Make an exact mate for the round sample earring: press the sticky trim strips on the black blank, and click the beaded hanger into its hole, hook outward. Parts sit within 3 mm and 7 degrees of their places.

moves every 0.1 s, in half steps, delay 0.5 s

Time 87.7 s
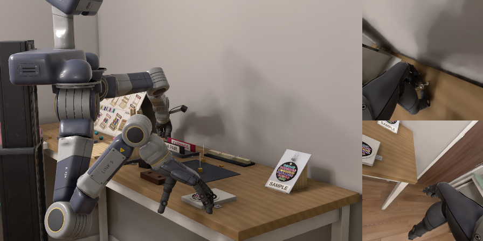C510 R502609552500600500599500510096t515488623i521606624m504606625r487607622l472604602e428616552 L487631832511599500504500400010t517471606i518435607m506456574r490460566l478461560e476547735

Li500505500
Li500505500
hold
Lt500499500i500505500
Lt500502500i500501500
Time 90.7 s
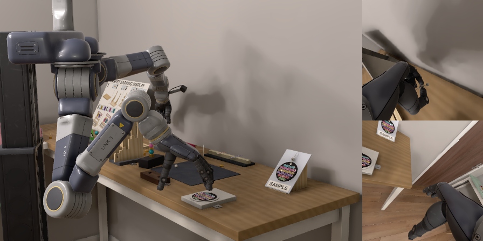C510 R502594552500600500599500510096t515488623i521606624m504606625r487607622l472604602e429601550 L487608832511599500504500400001t517466606i518443608m506456570r490460563l479461557e477526734

R498460498e500460500 L498458498e500462500
R498460498e500460500 L498458498e502462498
R498466498e498462508 L498462498e500464500
R498476498e495470518 L498474498e500472502
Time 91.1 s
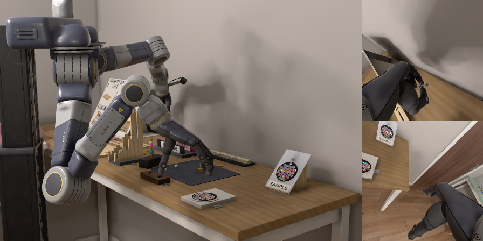C510 R502584552500600500599500510096t515488623i521606624m504606625r487607622l472604602e429592550 L487598832511599500504500400001t517466606i518443608m506456570r490460563l479461557e477517734

R498488498e498484512
Re500496500 L498498498
hold
hold
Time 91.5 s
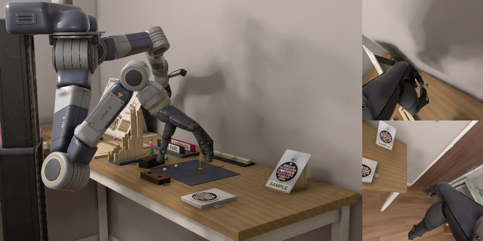C510 R502576552500600500599500510096t515488623i521606624m504606625r487607622l472604602e429583550 L487590832511599500504500400001t517466606i518443608m506456570r490460563l479461557e477508734

hold
L503490474500510500500e513484484
L508486448500518500500e525468467
L513486422500526500500e532458453
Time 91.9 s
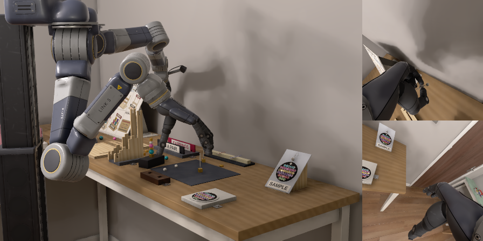C510 R502572552500600500599500510096t515488623i521606624m504606625r487607622l472604602e428579552 L487587832511599500504500400001t517466606i518443608m506456570r490460563l479461557e477505734

L517486405500534500500e532452443
L520488397500536500500e534466437
L520490395500538500500e532476435
L518490397500538500500e524472439
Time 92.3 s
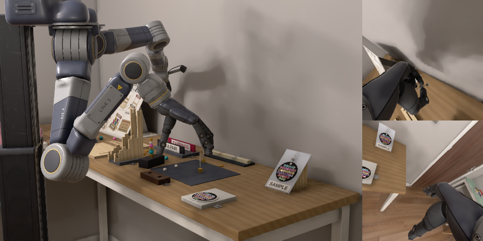C510 R503572552500600500599500510096t515488623i521606624m504606625r487607622l472604602e428579552 L487586830511599500501500400001t517466606i518443608m506456570r490460563l479461557e478503733

L518494397500538500500e524484437
L520498397498538500500e526500431
L520498397498538502500e520498435
L520498397500536500500e514490438
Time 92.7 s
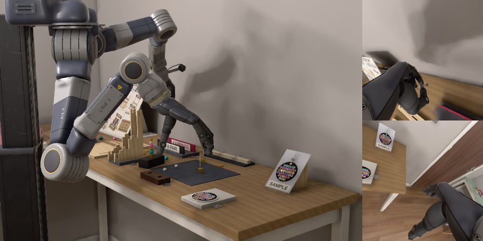C510 R503572551500600500599500510096t515488623i521606624m504606625r487607622l472604602e428579552 L491583810511599498478500402001t517466606i518443608m506456570r490460563l479461557e485494721

L520500397500536500500e510488440
L520502397498538500500e506488444
L520504397498538500500e504492444
L520506397498536500500e502494442
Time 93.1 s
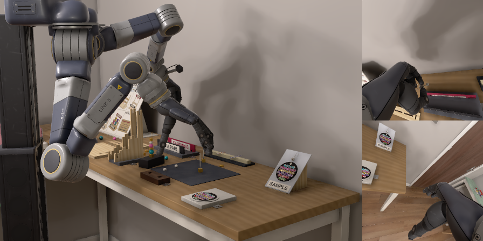C510 R503572551500600500599500510096t515488623i521606624m504606625r487607622l472604602e428579552 L496582787509599495451500413001t517466606i518443608m506456570r490460563l479461557e491490706

L520508397498536500500e500496442
L519508399500536500500e496496444
L519508399500538500500e494496440
L520510397498538500500e494514428
